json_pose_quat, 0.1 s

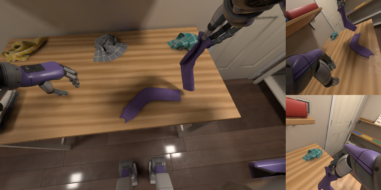R 435 -223 1077, 31 15 -94, 44 -90 0, 0, tips 13 37 124, 22 49 125, 4 49 125, -12 47 122. L 379 229 943, 6 -7 -100, -66 74 -9, 29, tips 15 -25 124, 21 -69 125, 4 -69 125, -13 -69 121. Base. Head -6 63. Camera 147 -6 1300, 45 -4 -89, -10 -100 0
{"right": {"position": [0.435, -0.223, 1.077], "rotation": [0.039, -0.960, -0.222, -0.168], "gripper": 0.000, "thumb": [0.013, 0.037, 0.124], "index": [0.022, 0.049, 0.125], "middle": [0.004, 0.049, 0.125], "ring": [-0.012, 0.047, 0.122]}, "left": {"position": [0.379, 0.229, 0.943], "rotation": [0.017, -0.356, 0.933, -0.042], "gripper": 0.029, "thumb": [0.015, -0.025, 0.124], "index": [0.021, -0.069, 0.125], "middle": [0.004, -0.069, 0.125], "ring": [-0.013, -0.069, 0.121]}, "base": [0.000, 0.000, 0.000], "head": [-0.098, 1.100]}

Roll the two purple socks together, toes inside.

{"right": {"position": [0.435, -0.220, 1.069], "rotation": [0.039, -0.959, -0.224, -0.168], "thumb": [0.019, 0.066, 0.111], "index": [0.019, 0.031, 0.116], "middle": [0.005, 0.041, 0.121]}, "left": {"position": [0.379, 0.229, 0.942], "thumb": [0.015, -0.025, 0.125], "middle": [0.004, -0.070, 0.125]}, "head": [-0.098, 1.098]}
